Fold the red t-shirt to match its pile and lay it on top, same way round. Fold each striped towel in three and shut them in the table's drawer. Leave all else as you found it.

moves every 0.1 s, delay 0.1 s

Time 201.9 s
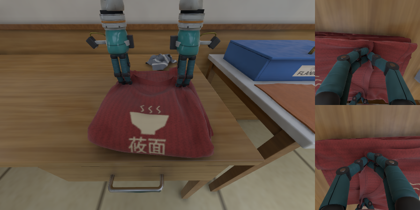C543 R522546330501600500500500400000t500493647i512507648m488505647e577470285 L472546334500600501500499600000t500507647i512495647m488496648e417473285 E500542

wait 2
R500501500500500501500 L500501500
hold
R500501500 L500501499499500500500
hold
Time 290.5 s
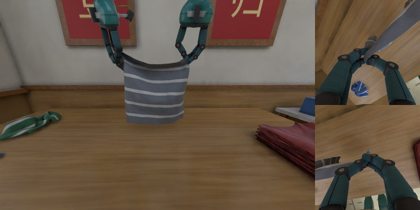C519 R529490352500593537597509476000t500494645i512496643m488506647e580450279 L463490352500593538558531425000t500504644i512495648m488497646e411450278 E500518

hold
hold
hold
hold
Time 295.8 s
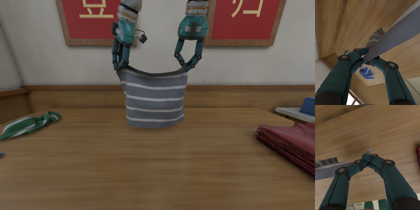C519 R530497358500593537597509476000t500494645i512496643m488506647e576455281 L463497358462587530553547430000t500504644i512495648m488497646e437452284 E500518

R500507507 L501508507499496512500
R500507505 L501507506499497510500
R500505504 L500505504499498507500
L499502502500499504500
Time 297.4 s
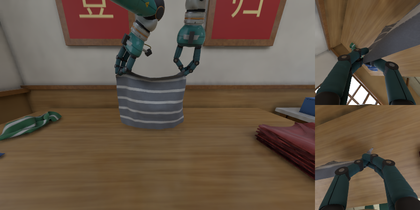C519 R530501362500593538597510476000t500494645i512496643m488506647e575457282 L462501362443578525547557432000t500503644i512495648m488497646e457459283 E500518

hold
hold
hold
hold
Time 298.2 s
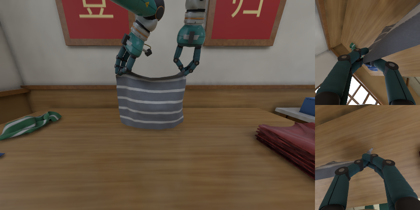C519 R530501362500593538597510476000t500494645i512496643m488506647e575457282 L462501362443578525547557432000t500503644i512495648m488497646e457459283 E500518

hold
hold
hold
hold
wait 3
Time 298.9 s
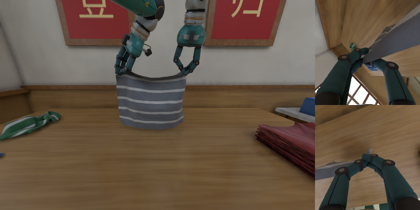C519 R530501362500593538597510476000t500494645i512496643m488506647e575457282 L462501362443578525547557432000t500503644i512495648m488497646e457459283 E500518

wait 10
R500504497499500500500 L501504497499500500500
R500507493498500500500 L501508493498500500500
R501510491497500499500 L500510490497500499500
R500511489497500499500 L499511489497500499500
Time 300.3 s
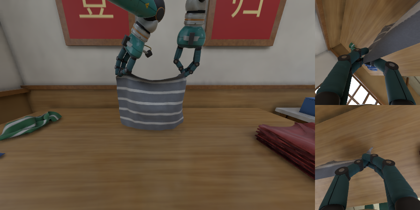C519 R530502361500593536597510476000t500494645i512496643m488506647e575458282 L463503360443578524547556431000t500503644i512495648m488497646e455459284 E500518

R500513487497500500500 L499512487497501499500
R501515486496500500500 L500514486497501499500
R502515484496500500500 L500515484497501499500
R501516482496500500500 L500516482496500499500
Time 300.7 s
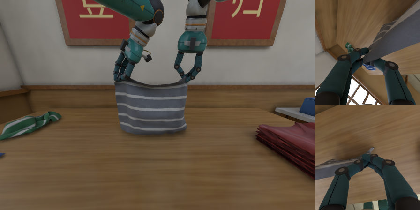C519 R530508355500595532597508476000t500494645i512496643m488506647e578459281 L462508355444580522547552429000t500503644i512495648m488497646e448459285 E500518

R501517481496500500500 L500516481496500499500
R501518480495500500500 L500517480496501499500
R500518479495500500500 L500519479496501499500
R500519478496500500500 L500519478496500499500
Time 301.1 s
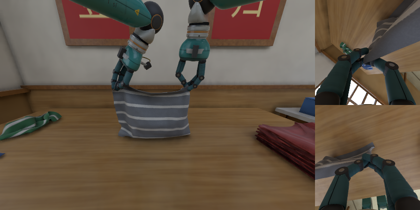C519 R530515347500596526597507475000t500494645i512496643m488506647e583462280 L462515347445582518546548425000t500503644i512495648m488497646e440460285 E500518

R501520477496500500500 L500520477496501500500
R501520477495500500500 L500519477496501500500
R501519476495500500500 L500520476495501499500e489503499
R501519476495500500500 L500519476495500499500e492497499
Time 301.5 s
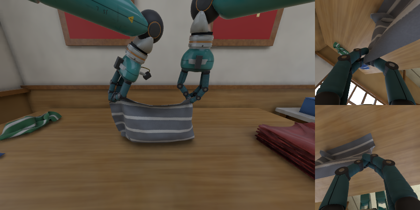C519 R530524337500598520597505475000t500494645i512496643m488506647e587466279 L462524337446583515545543422000t500503644i512495648m488497646e434463286 E500518

R501519476495500500500 L501518475495501499500e493498499
R501520475495500500500 L501519475495501499500
R501517476496500500500 L500517476496501499500
R501518476496500500500 L500518476496500499500
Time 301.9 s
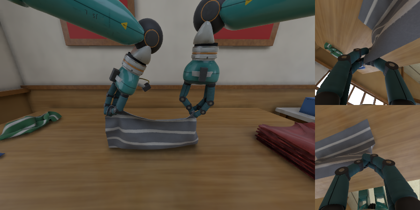C519 R530532327500599514597504475000t500494645i512496643m488506647e591469277 L462532327447584510545537419000t500503644i512495648m488497646e431463285 E500518

R501517477495500500500 L500517477496500499500
R501516478495500500500 L500516478496501499500
R501515479496500499500 L500514479496501499500
R500514479497500500500 L500514479496500499500
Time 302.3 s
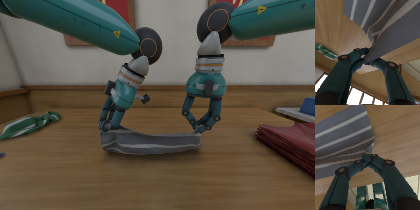C519 R530539317500600508597502474000t500494645i512496643m488506647e594473276 L462539317448585506544532416000t500503644i512495648m488497646e428466285 E500518

R500512481497500500500 L500512481497500499500
R501511482497500500500 L500511482497501499500
R500509484497500500500 L500509484497501500500
R500509486497500500500 L500509486497500500500
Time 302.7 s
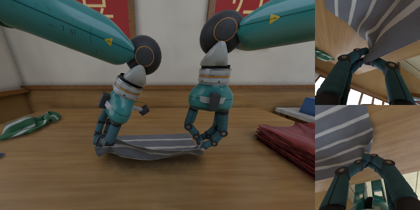C519 R530545308500600503597501474000t500494645i512496643m488506647e596476275 L462545308450586502544528415000t500503644i512495648m488497646e425469285 E500518

R501508488 L500508488
R501506490498500500500 L500506490498500499500
R500503494 L500503494
hold
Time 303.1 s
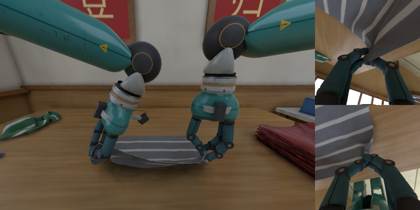C519 R530548303500600500597500474000t500494645i512496643m488506647e597477274 L462548303450587500544525414000t500503644i512495648m488497646e424471285 E500518

hold
hold
hold
R500504498 L500503497500501499500
R500508495 L500507494501501498500
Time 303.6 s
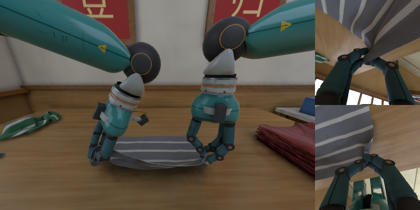C519 R530548302500600500597500474000t500494645i512496643m488506647e597478274 L462549302450587499544524414000t500503644i512495648m488497646e424471285 E500518

R500511491 L499510492501500498500
R500512489 L499512490500500497500
R501513488e503504498 L499514488500500496500
R501515487e503504498 L499515486500500495500
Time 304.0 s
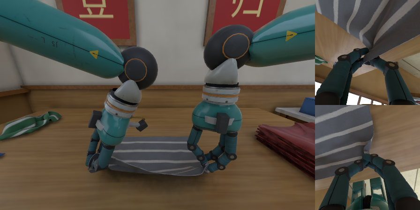C519 R530553299500600500597500474000t500494645i512496643m488506647e598480274 L462553299453588500544524413000t500503644i512495648m488497646e422473284 E500518

R500515485 L499514485500500495500
R500516484 L499515484500500495500
R500515484 L500514483500500495500
R501514484 L499513483500500495500
